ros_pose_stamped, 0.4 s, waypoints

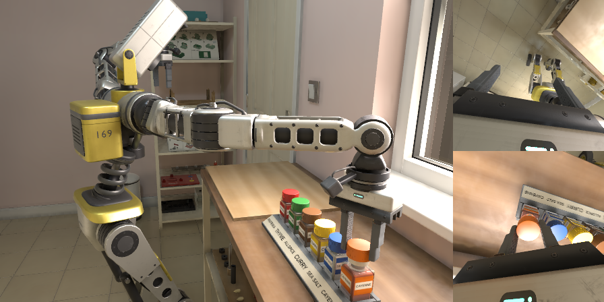R 180 -764 124, 0 -1 -100, -12 99 -1, 43. L 280 259 360, 0 0 -100, 0 -100 0, 110. Base. Camera -340 -1083 452, 56 79 -25, 82 -58 0
right_pose: {position: {x: 0.1803, y: -0.7638, z: 0.1239}, orientation: {x: 0.061, y: -0.998, z: 0.003, w: 0.003}}
right_gripper: {position: 0.0426}
left_pose: {position: {x: 0.2802, y: 0.2594, z: 0.3600}, orientation: {x: 1.000, y: 0.000, z: 0.000, w: 0.000}}
left_gripper: {position: 0.1100}
base: {forward: 0.0000, left: 0.0000, turn_left: 0.000}

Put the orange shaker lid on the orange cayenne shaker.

right_pose: {position: {x: 0.1804, y: -0.7637, z: 0.1143}, orientation: {x: 0.061, y: -0.998, z: 0.003, w: 0.003}}
right_gripper: {position: 0.0326}
